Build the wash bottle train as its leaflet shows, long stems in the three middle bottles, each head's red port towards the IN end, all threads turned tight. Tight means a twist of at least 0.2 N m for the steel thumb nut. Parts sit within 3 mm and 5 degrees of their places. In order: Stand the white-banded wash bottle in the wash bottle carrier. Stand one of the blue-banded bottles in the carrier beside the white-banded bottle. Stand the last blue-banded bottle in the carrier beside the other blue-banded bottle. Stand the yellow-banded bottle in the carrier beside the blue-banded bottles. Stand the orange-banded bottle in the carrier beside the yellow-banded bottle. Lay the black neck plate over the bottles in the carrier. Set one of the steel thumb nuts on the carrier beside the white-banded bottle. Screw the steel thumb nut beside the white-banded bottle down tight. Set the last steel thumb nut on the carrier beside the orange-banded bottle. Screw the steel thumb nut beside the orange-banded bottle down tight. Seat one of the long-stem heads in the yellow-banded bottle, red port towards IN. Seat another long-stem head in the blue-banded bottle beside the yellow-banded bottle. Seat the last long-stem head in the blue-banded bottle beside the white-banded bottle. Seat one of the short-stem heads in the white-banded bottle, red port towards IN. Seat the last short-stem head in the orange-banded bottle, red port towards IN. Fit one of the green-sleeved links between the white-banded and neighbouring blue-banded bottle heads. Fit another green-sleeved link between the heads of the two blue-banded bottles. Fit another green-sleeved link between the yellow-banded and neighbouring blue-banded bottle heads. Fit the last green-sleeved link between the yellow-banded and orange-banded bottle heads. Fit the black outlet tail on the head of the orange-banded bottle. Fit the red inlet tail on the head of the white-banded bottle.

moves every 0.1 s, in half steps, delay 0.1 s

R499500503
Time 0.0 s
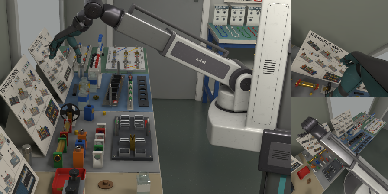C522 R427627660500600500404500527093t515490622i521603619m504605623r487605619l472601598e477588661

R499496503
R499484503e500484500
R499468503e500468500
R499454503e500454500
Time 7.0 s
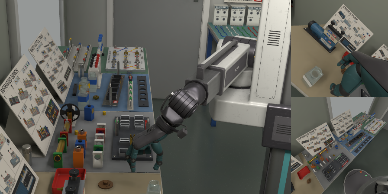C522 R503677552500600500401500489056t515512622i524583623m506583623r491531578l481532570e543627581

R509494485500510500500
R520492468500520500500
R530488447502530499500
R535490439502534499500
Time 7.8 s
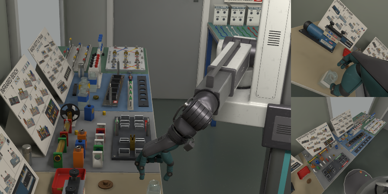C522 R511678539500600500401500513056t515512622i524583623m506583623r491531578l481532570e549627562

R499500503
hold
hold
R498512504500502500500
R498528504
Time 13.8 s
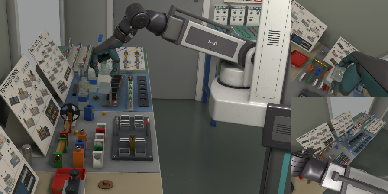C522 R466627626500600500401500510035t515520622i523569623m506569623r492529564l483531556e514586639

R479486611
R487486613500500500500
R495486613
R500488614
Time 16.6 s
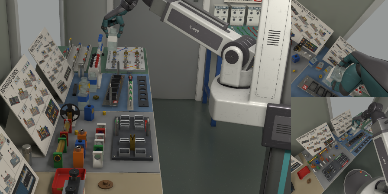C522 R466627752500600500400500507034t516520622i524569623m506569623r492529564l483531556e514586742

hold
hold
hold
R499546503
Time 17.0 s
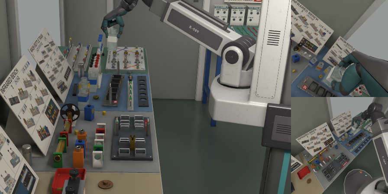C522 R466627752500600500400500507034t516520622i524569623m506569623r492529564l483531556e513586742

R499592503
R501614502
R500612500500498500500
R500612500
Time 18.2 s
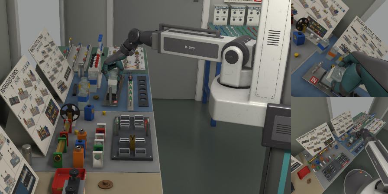C522 R466679752500600500400500506034t516520622i524569623m506569623r492529564l483531556e515628741

hold
R495502503501498497500
R492506503501496494500
R491512501500496493500t501524493
R493516500501498494500
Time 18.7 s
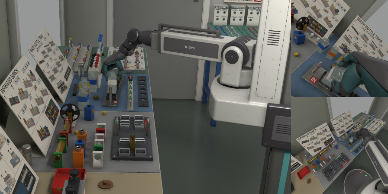C522 R466680753502600500400502505034t516520622i524569623m506569623r492529564l483531556e514628741

R496522500
R498526501
R498526501
R498524501
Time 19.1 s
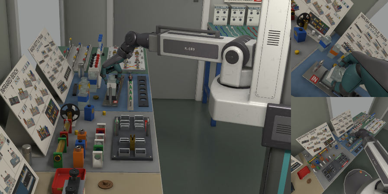C522 R465684753504600501400504504034t516520622i524569623m506569623r492529564l483531556e512632742

R500514500
hold
hold
hold
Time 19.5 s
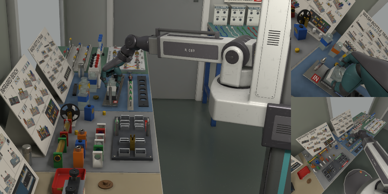C522 R465687753504600501400504504035t516520622i524569623m506569623r492529564l483531556e512634741

Rt501512497i500494499m500494498r500500499
R498498501t501500500i500501500m500499500r500500499l500500499
Rt500499500m500501500r499500500l499500500
Rm500501500r499500500l500500501
Rt499500500i500501500m500501500r500500501l500500501
Ri500501500m500501500r501500500l501500500
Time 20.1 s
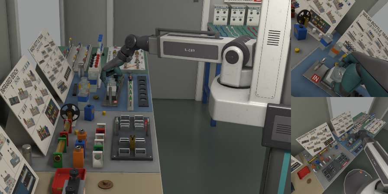C522 R465687753504600501400504504039t516517622i524571623m506571623r492529564l482531556e512634742

Rt500496500i500505500m500505500l501500501
Rt500494500i500509500m500509500r500500503l500500506
Rt500496500r499499506l500499507
Rt499499500r499501509l500501510
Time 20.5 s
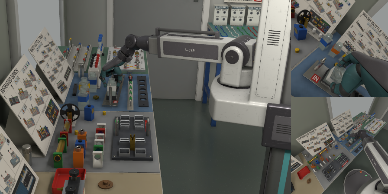C522 R465687753504600501400504504049t516513622i524577623m506577623r493529566l483531559e512634741

R499500503t499502500r499502507l500501505
R499486503r499502505l500501503
R498466501r500501503l500501502
R498438501r500501503l500501502
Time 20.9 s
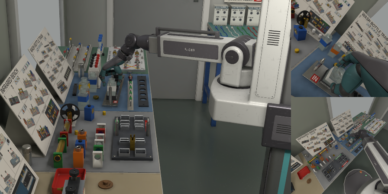C522 R465685753504600501400504504051t515514622i524580623m506580623r491530575l482531566e512633742

R497414499500502500500t500499500i500501500m500501500l500501505
R486422490500504500500t500498500i500503500m500503500
R470448476498506501500
R450482456499508503500
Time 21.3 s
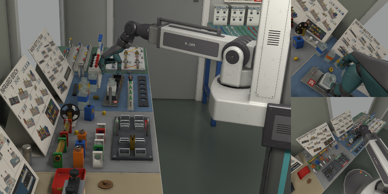C522 R463670751504600501400504506054t515513622i524582623m506582623r491531578l482532570e511621740

R431506438499508503500
R422520427501508502500
R421522425499508503500
R422524427500508504500
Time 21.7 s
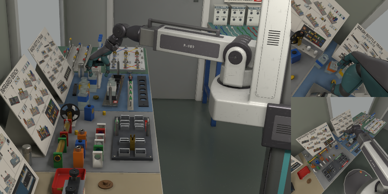C522 R449671738503600501401503512055t515513622i524583623m506583623r491531578l482532570e500621730

R427524431500508504500
R447528451499506503500
R472534475
R490526492
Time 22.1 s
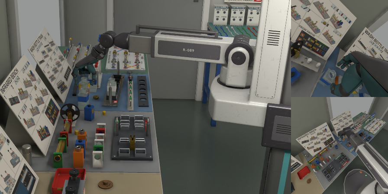C522 R436676725501600501401501517055t515513622i524583623m506583623r491531578l482532570e488625718

R497510499
hold
hold
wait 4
R501514502501502502500
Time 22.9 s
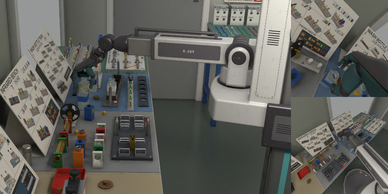C522 R435679725501600501401500517055t515513622i524583623m506583623r491531578l482532570e487628717

R501528502
R499540503
R499544503
R499538503
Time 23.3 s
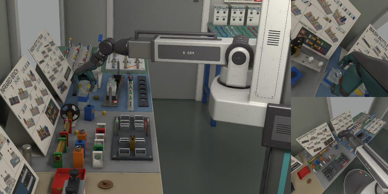C522 R435684725500600501402500518055t515513622i524583623m506583623r491531578l482532570e487632717

R500526500
R498514501
hold
hold
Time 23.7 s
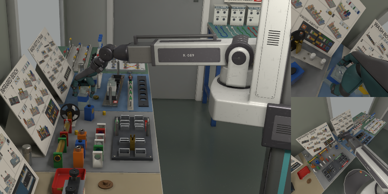C522 R435690725500600501402500518055t515513622i524583623m506583623r491531578l482532570e487637717

Rt500503500i500498500m500498500
Rt500506500i500495500m500495500
Rm500495500
Rt500503500i500495500m500494500
Ri500495500m500494500
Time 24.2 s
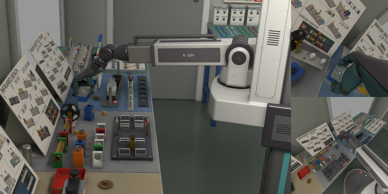C522 R435690725500600501402500518046t515518622i524579623m506579623r491531578l482532570e487637717

Ri500495500m500494500
Rt500501500i500495500m500494500
Rt500502500i500494500m500494500
Rt500504500i500494500m500500499
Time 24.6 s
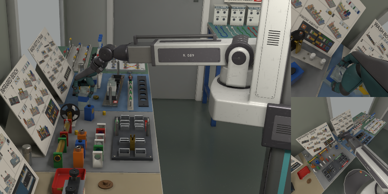C522 R435690725500600501402500518039t515518622i524573623m506572623r491531578l482532570e487637717

Rt500501500i500494500
Rt500507499i499497500m500496499
Rt502516496i498493498m500491498r500499496l501500497
Rt503524493i498489497m500487497l501499496
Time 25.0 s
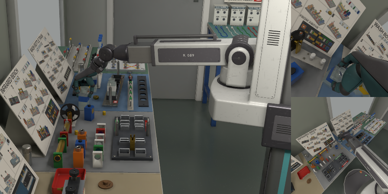C522 R435690725500600501402500518037t514519622i524570623m506571623r491531578l482532570e487637717

Rt503524493i499488497m500488496r500499496l502499496
Rt502524493i499487497m500487496r500499496l502499496
Rr500499496l502500496
Rr500499496l501499496
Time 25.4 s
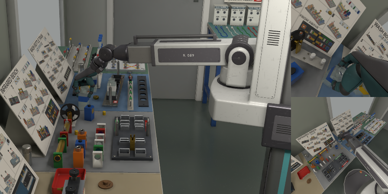C522 R435690725500600501402500518034t515520622i524570623m507570623r492530574l483531565e487637717

Rr500499496l501499496
Ri498488498r500499496l500499496
R501498502
R501482502m499487496r500499496
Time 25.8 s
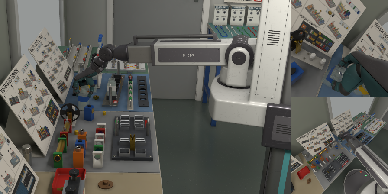C522 R435690725500600501402500518034t515520622i524570623m507570623r492529569l484530559e487637717

R499462503
R498432501498498501500r500500496l500501499
R499408503
R505394511500496500500
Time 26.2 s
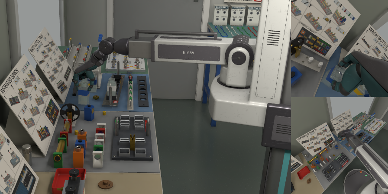C522 R435679725499600501401499517034t515520622i524570623m506570623r492528566l483530558e488631717

R514398522500496500500r500500497l501501500
R530416543500496500500
R544438564500496500500
R556462583500496500500
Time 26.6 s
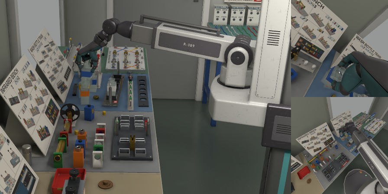C522 R440660731499600501401499514034t515520622i524570623m506570623r492528565l483531556e491614721

R560480590499496498500
R563488590499496498500
R561490591500496500500
R563494590500496500500
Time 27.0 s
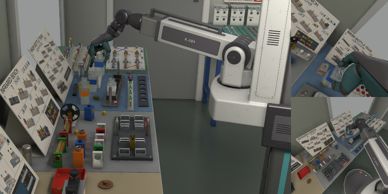C522 R453655749499600500401499511034t515520622i524570623m506570623r492528565l484531556e502609736

R561502587502496499500
R550532573502496499500
R536564555500496500500
R520590530499496498500
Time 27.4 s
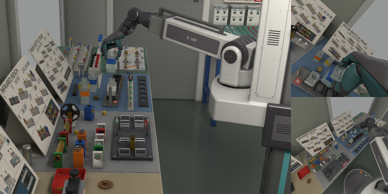C522 R465659766499600501400499508034t515520622i524570623m506570623r492528565l484531556e512611751

R507596510
R501578502502498499500
R500552500
R498526501
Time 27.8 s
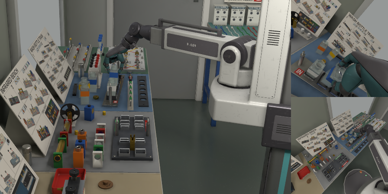C522 R467677769499600501400499506034t515520622i524570623m506570623r492528565l484531556e515626755

hold
hold
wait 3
R499498498
hold
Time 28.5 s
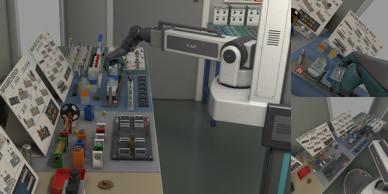C522 R467679769499600501400499506034t515520622i524570623m506570623r492528565l484531556e514628755

hold
R498500501
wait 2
R496502500502498499500t501524493m499486495
R494504502503498498500
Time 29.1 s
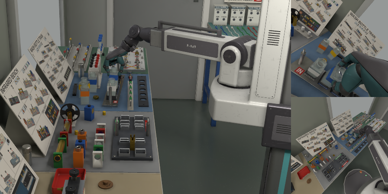C522 R467679768499600501400499506034t515520622i524570623m506570623r492528565l484531556e514628754

R494510502505498497500
R496516500
R496524500
R498526501
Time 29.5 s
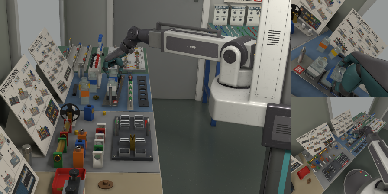C522 R466681769501600504400501505034t515520622i524570623m506570623r492528565l484531556e513630754

R500528500
R500524500
R498514501
hold
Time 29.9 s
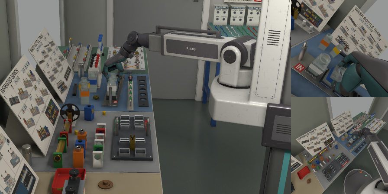C522 R466687769501600504400501504034t515520622i524570623m506570623r492528565l484531556e513634754

hold
Rt501518495i500491498m500489496
Rt500506499i500497500m500496499r500500499
Rt500499500i500501500m500501500r500500501l500500501
Rr499500500l499500500
Ri499501500m500501500r500500499l500500499
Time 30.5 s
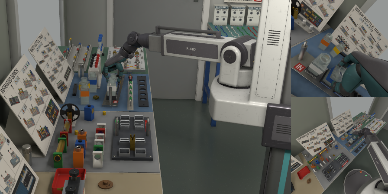C522 R466687769501600504400501504038t515518622i524571623m506571623r492528565l483531557e513635754

Rt500499500i500501500m500501500r500500499l501500500
Rt500498500i500503500m500503500l501500500
Rt500494500i500508500m500508500r500500503l500499504
Ri500509500m500509500r500499505l499500504
Rt500497500i500506500m500506500r499502509l499501507
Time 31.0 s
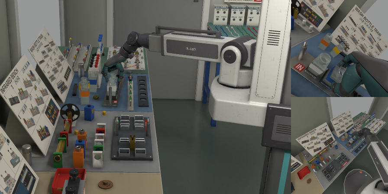C522 R466687769501600504400501504047t515514622i524576623m506577623r492528566l483531558e513635754

R500494500t500501500l500500505
R500478500r499503507l500501509
R498460501r500502505l500501508
R497436502499498498500
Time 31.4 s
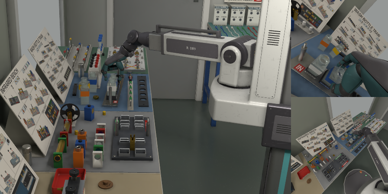C522 R466684769501600503400501505051t515514622i524580623m506580623r491531576l483531566e513633754

R492426503t500498500i500503500m501503500
R476444511498496501500
R454476520498496501500
R426502533498496501500
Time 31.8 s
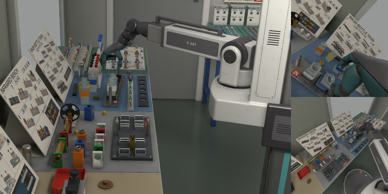C522 R463671770501600503400501502055t515513622i524583623m507583623r492532578l482532570e511622755

R410514542498494501500
R407520544497494502500
R420524538497494502500
R449530524
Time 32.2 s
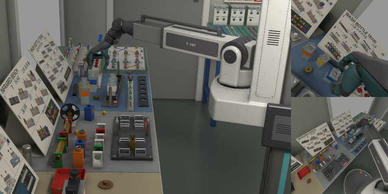C522 R445674778501600501400501498056t514512622i524583623m507583623r492532578l482532570e494624765

R474530512
R491518504
R498506501
hold
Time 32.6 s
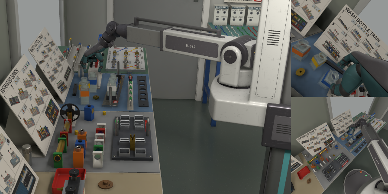C522 R440679780500600500400500497056t514512622i524583623m507583623r492532578l482532570e487628770

hold
R502514499
R503528501
R503540501
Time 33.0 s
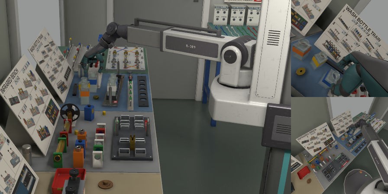C522 R440681780500600500400500497056t514512622i524583623m507583623r492532578l482532570e488629769

R500542500
R500538500
R498526501
R500514500
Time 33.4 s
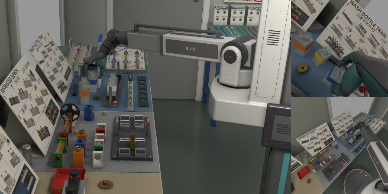C522 R440689780500600500400500497056t514512622i524583623m507583623r492532578l482532570e488636769

hold
hold
Rt501503500i500501500m500498500
Rt501506500i500498500m500494500
hold
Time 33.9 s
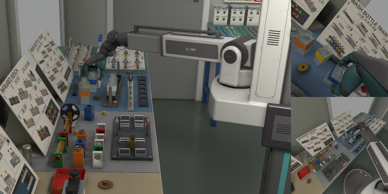C522 R440690780500600500400500497054t515514622i524584623m507582623r492532578l482532570e488638769

Rt500503500m500494500
Rm500494500
Ri500499500m500494500
Rm500494500
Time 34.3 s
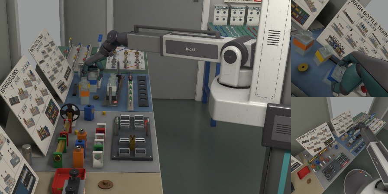C522 R440690780500600501400500497045t515518622i524581623m507575623r492532578l482532570e488638769

Rt500502500m500499500
Ri500499500
Rt500504500
Rt500505500
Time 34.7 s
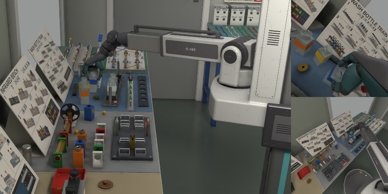C522 R440690780500600501400500497043t515519622i524580623m507573624r492532578l482532570e488638769

hold
Rt500500499
Rt500501499i500504500m499497499
Rt500509498i500499500m499493498r500499498
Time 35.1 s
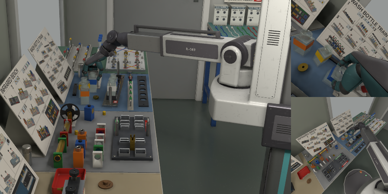C522 R440690780500600500400500497041t515521622i524580623m507575624r492532578l482532570e488638769

Rt501519496i499494500m499489497r500499496l501499497
Rt502524493i499489500m500487496l501499496
Ri499492499m500486495r500499496l502499496
Rt501523492i500491498m500481494r500499496l502499496
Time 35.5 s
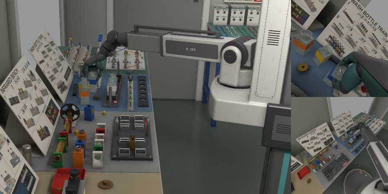C522 R440690780500600500400500497035t516525622i523576624m506574624r492531575l483531567e488638769

Rm500480494r500499496l501500496
Ri500492499r500499496l501499496
R498498501r500499496l501499496
R501484502t500524492m499481494r500499496l500500497
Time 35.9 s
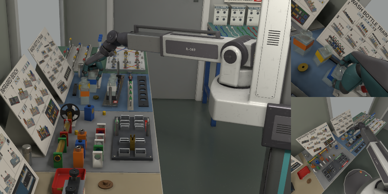C522 R440690780500600501400500497034t516525622i524575623m507574624r492530571l484530562e488638769

R507468503501502502500
R525448505r500499496l500501499
R546438508500502500500r500500496l500501498
R571450511499506498500
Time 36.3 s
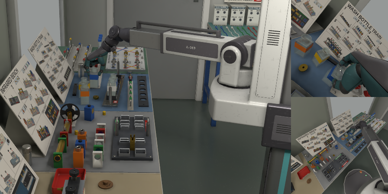C522 R444682781499600501400499498035t516525622i524575623m507574624r492528568l483531559e490633769

R588470514500508500500
R591484515500508500500r500500497
R581494512499506498500
R553508508499504498500
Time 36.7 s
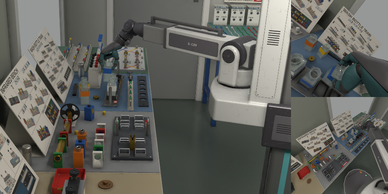C522 R462676783499600501400499504035t516525622i524575623m507574624r492529565l483531557e507626769

R528520506
R507516503
R501508502
hold
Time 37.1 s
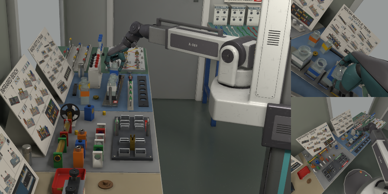C522 R467678784499600501400499505035t516525622i524575623m507574624r492529564l483531556e514628769

hold
R500500500502498499500
R499500498503496498500
R499502498503494498500
